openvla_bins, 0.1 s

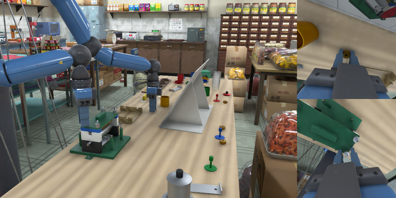R -223 77 905, 0 96 28, 40 26 -88, 27. L 23 51 1386, 0 96 28, -23 27 -93, 23. Base. Camera 1273, 1 -96 -28

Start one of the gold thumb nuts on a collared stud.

127 120 126 128 128 128 72 127 123 127 128 128 128 0 128 128 128
